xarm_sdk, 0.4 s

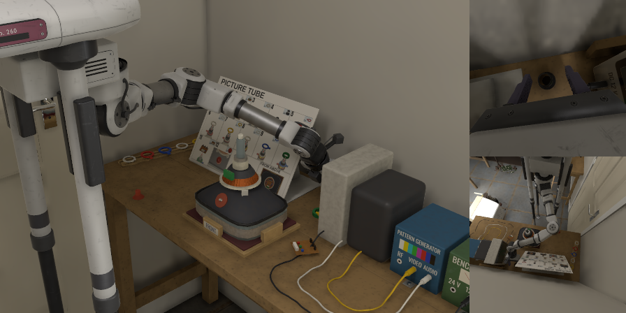R 874 -170 814, 62 2 -78, 4 -100 1, 67. Base. Camera -332 -1087 1635, 60 67 -44, 75 -67 0
arm.set_servo_cartesian([874.4, -170.4, 814.1, 179.5, -38.5, 2.4])
arm.set_gripper_position(515)
base.move(0.0, 0.0, 0.0)

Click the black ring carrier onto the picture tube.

arm.set_servo_cartesian([874.3, -171.1, 786.1, 179.5, -38.5, 2.4])
